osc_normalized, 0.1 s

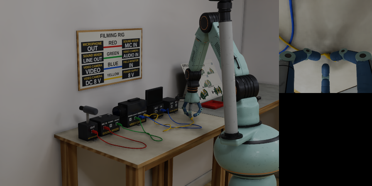R 360 -178 21, 0 0 -100, 42 -91 0, 24, tips 0 -20 133, 17 10 132, -17 10 133. Base. Camera -743 1527 603, 65 -73 -21, -75 -66 0

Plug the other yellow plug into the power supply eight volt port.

[-0.001, 0.002, -0.029, 0.000, 0.000, 0.000, 0.66, 0.000, 0.000, 0.000, 0.000, 0.000, 0.000, 0.000, 0.000, 0.000, 0.000, 0.000, 0.000]
